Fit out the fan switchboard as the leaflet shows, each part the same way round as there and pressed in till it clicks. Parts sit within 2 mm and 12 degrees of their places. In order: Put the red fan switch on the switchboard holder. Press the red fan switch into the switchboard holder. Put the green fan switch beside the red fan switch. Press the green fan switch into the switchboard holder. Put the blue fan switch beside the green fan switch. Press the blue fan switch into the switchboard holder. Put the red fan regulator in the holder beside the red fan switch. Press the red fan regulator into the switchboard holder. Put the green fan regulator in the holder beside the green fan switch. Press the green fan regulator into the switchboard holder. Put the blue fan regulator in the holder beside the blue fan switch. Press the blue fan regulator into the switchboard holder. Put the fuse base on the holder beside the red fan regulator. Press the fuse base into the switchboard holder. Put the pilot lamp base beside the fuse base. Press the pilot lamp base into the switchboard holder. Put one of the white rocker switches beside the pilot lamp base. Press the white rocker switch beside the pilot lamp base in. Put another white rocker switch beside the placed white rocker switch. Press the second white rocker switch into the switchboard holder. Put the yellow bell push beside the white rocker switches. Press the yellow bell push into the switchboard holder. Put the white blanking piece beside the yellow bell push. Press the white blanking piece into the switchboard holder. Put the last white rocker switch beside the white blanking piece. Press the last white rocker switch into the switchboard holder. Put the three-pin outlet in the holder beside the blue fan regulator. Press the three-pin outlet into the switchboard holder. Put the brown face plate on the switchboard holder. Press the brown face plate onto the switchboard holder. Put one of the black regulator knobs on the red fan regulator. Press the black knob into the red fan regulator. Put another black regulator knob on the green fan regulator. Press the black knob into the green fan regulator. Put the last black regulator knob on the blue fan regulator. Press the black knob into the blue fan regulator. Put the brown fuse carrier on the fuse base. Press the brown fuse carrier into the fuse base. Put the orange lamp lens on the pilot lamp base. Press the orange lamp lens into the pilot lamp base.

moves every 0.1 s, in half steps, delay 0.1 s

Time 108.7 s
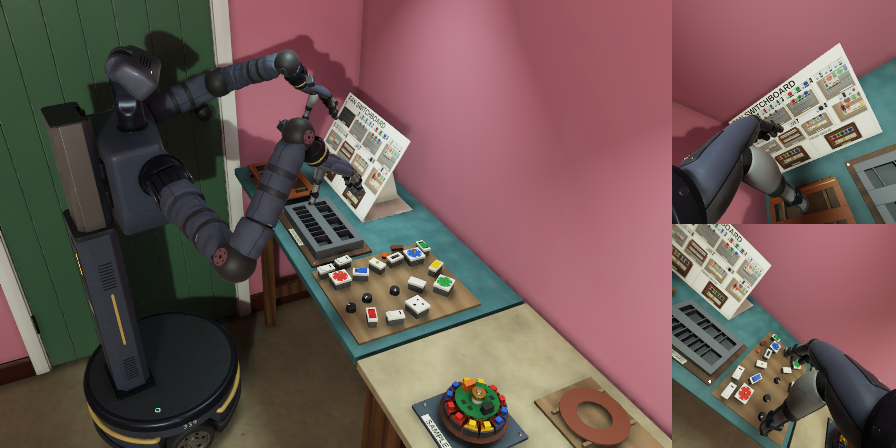C534 R508685552500600500584500554096t515488623i521606624m504606625r487607622l472604602e455695496 L498689669500600500416500446096t515512623i521394624m504394625r487393622l472396602e415672698

hold
R500496500 L500498500
R500490500e500490500 L500490500e500490500
R500480500e500482500 L498480501e500480500
R498472501e500472500 L498470501e500470500
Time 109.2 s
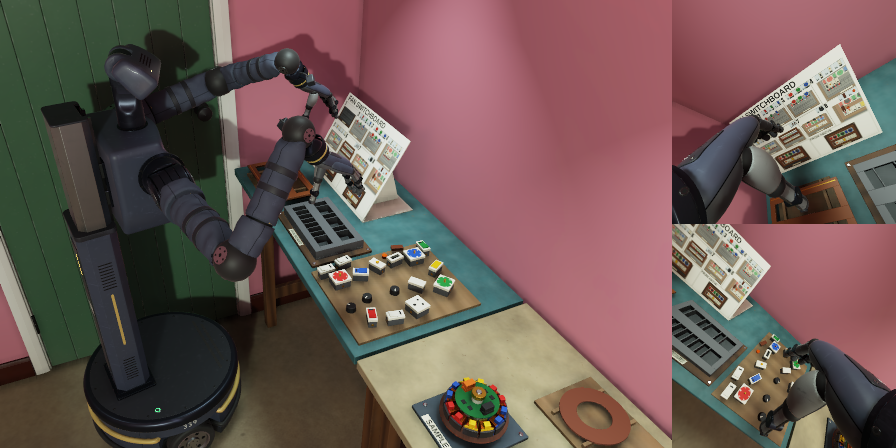C534 R508684552500600500584500554096t515488623i521606624m504606625r487607622l472604602e455694496 L498687669500600500416500446096t515512623i521394624m504394625r487393622l472396602e415671698

R498462501e500464500 L498462501e500464500
R498454501e500454500 L500454500e501456497
R500450500e499448498 L500452500e501456497
R500452500e499450498 L500452500e501456497
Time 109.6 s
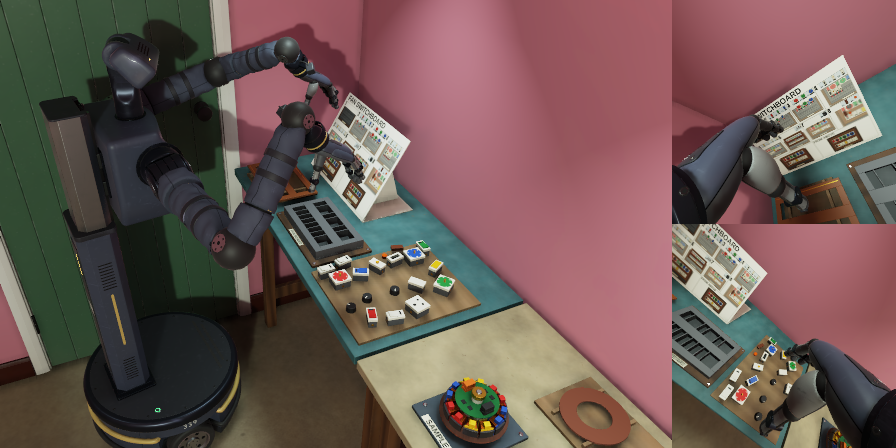C534 R508675552500600500584500554096t515488623i521606624m504606625r487607622l472604602e455686496 L498678669500600500416500446096t515512623i521394624m504394625r487393622l472396602e415663698

R500456500e500458500 L500456500e500458500
R500458500e500458500 L500458500e500456500
R500456500e500458500 L500458500e500456500
R498456501e500458500 L498456501e500458500
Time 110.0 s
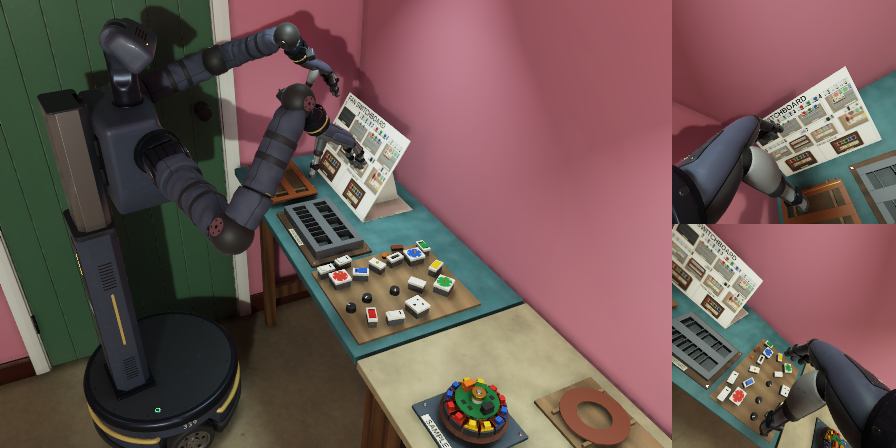C534 R508665552500600500584500554096t515488623i521606624m504606625r487607622l472604602e455676496 L498668669500600500416500446096t515512623i521394624m504394625r487393622l472396602e415653698

R498460501e500460500 L498458501e500460500
R498464501e500464500 L498462501e500462500
R500462500e500464500 L500464500e500464500
R500462500e500462500 L500464500e500462500
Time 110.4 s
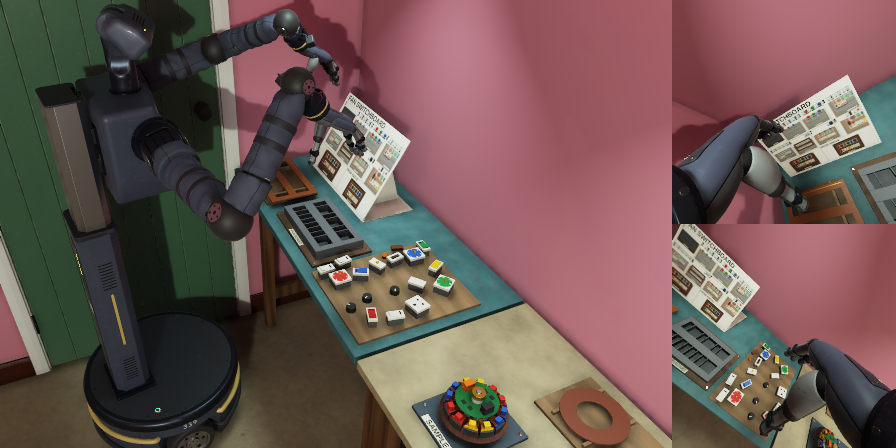C534 R508656552500600500584500554096t515488623i521606624m504606625r487607622l472604602e455667496 L498660670500600500416500446096t515512623i521394624m504394625r487393622l472396602e415644698

R500462500e500462500 L500462500e500462500
R500464500e500464500 L500462500e500462500
R500464500e500464500 L500464500e501462502
R498458501e500460500 L498458501e500460500
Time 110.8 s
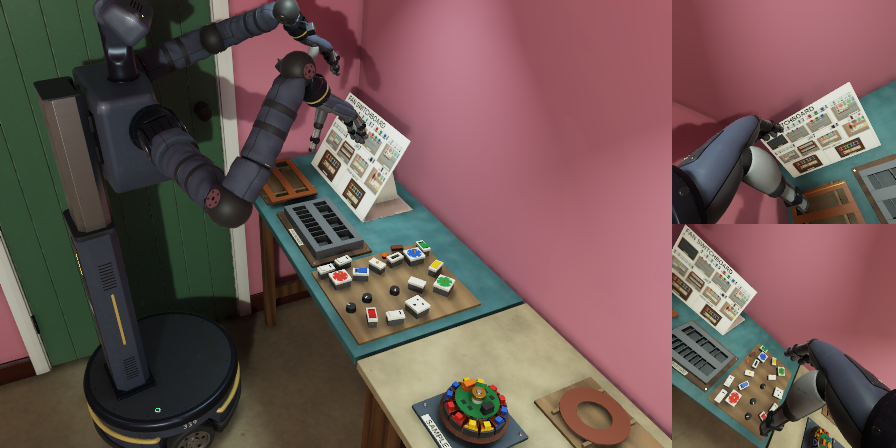C534 R508648552500600500584500554096t515488623i521606624m504606625r487607622l472604602e455659496 L498651669500600500416500446096t515512623i521394624m504394625r487393622l472396602e415636698

R498458501e500460500 L498460501e500460500
R500464500e500464500 L500464500e500464500
R500462500e500462500 L500462500e500462500
R500462500e500462500 L500460500e500462500
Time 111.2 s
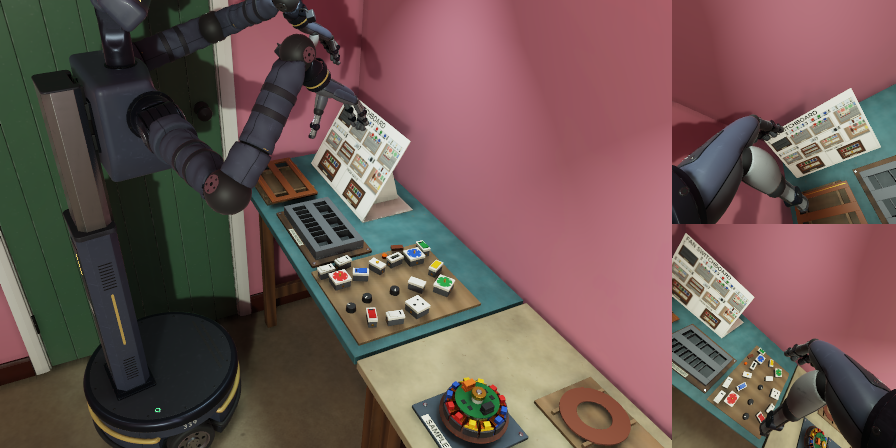C534 R508640552500600500584500554096t515488623i521606624m504606625r487607622l472604602e455650496 L498643670500600500416500446096t515512623i521394624m504394625r487393622l472396602e415628698

R500460500e500462500 L500462500e500462500
R498464501e501464502 L498464501e501462502
R498460501e500462500 L498460501e501460502
R500462500e501464502 L498460501e499460503
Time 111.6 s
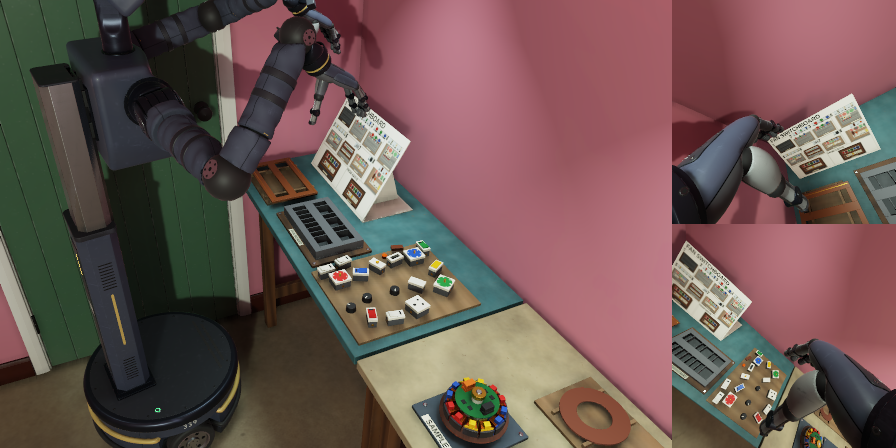C534 R508631552500600500584500554096t515488623i521606624m504606625r487607622l472604602e455642496 L498635669500600500416500446096t515512623i521394624m504394625r487393622l472396602e415619698

R500468500e503470501 L500468500e499464503
R498478501e501478502 L500480500e499474503
R500486500e500488500 L500488500
hold
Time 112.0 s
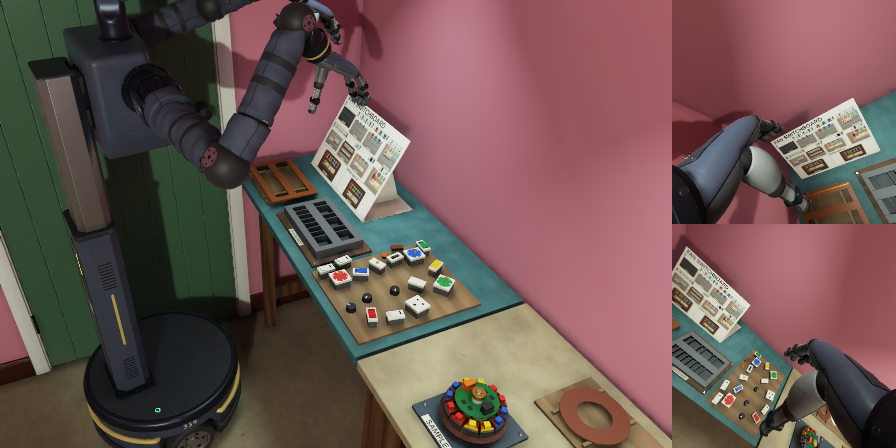C534 R508625552500600500584500554096t515488623i521606624m504606625r487607622l472604602e455635496 L498629669500600500416500446096t515512623i521394624m504394625r487393622l472396602e415612698

hold
hold
hold
hold
B500500494
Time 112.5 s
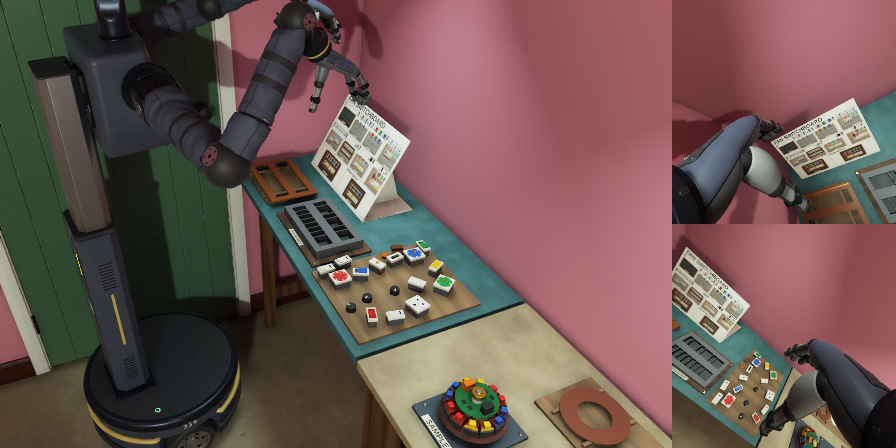C534 R508625552500600500584500554096t515488623i521606624m504606625r487607622l472604602e455635496 L498628669500600500416500446096t515512623i521394624m504394625r487393622l472396602e415611698

B500500482
R499500498 B500500467
L501500493 B500500454
B500500443
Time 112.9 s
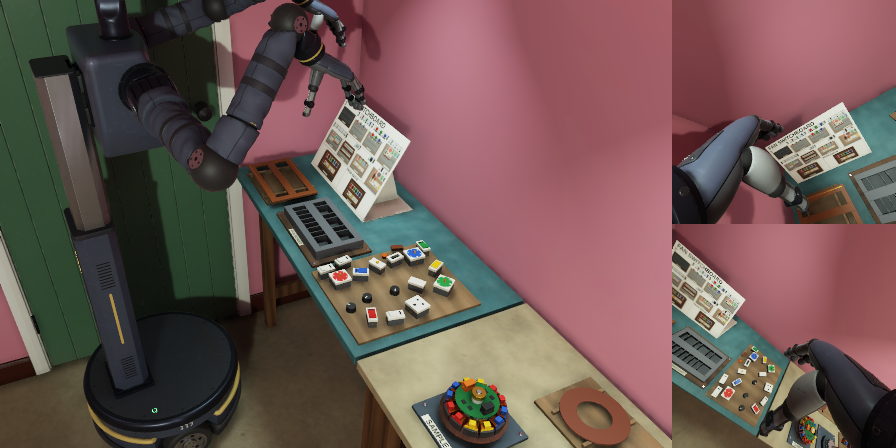C534 R505625542500600500588500548096t515488623i521606624m504606625r487607622l472604602e450635492 L502628661500600500412500452096t515512623i521394624m504394625r487393622l472396602e420611696

R498500495 L499498494 B500500435
B500500429
R497498499 B500500427
B500500427
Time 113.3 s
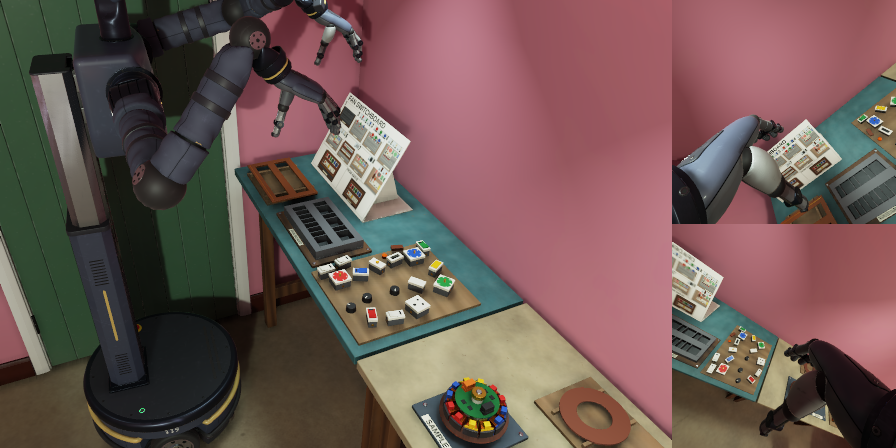C534 R490625514500600500596500529096t515488623i521606624m504606625r487607622l472604602e427635477 L512628630500600500404500471096t515512623i521394624m504394625r487393622l472396602e437611682

B500500429
B500500435
B500500443
B500500454
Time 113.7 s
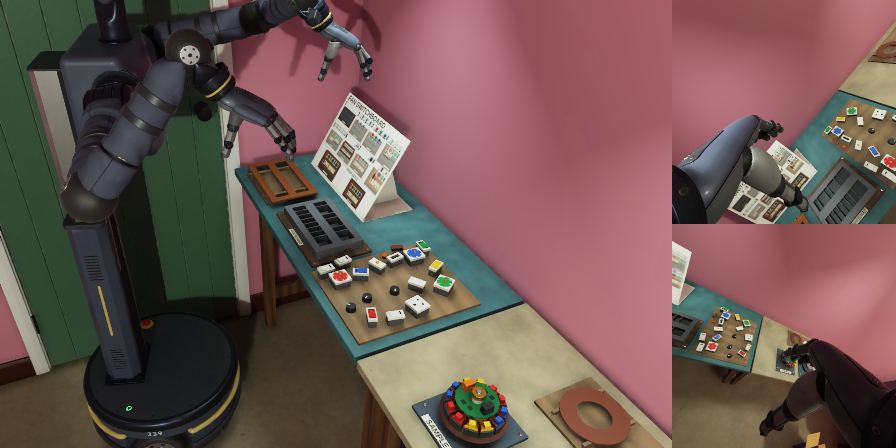C534 R469625489500600500600500509096t515488623i521606624m504606625r487607622l472604602e399635466 L514628598500600500400500491096t515512623i521394624m504394625r487393622l472396602e453611664

R501498506 B500500466
L501500506 B500500480
R502500505 B502500491
R504500505 L502500505 B509500489
